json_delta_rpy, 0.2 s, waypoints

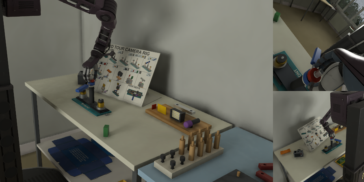R 335 -128 150, -1 1 -100, -97 -25 1, 34, tips 13 16 104, 20 63 105, 5 63 105, -8 34 55, -18 33 49. Base. Camera -425 -1440 636, 59 73 -34, 78 -62 3

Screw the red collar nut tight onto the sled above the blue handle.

{"arm": {"position": {"x": -0.5, "y": -0.4, "z": -0.4}, "rotation": {"roll": -0.4, "pitch": -0.1, "yaw": 13.0}, "grip": 0.32, "thumb": {"thumb_x": 0.0, "thumb_y": 4.2, "thumb_z": 0.0}, "index": {"index_x": 0.0, "index_y": -4.2, "index_z": 0.0}, "middle": {"middle_x": 0.0, "middle_y": -5.0, "middle_z": 0.0}, "ring": {"ring_x": 0.0, "ring_y": 0.3, "ring_z": 0.2}, "little": {"little_x": 0.9, "little_y": -0.8, "little_z": 1.2}}, "base": {"forward": 0.0, "left": -0.2, "turn_left": 0.0}}
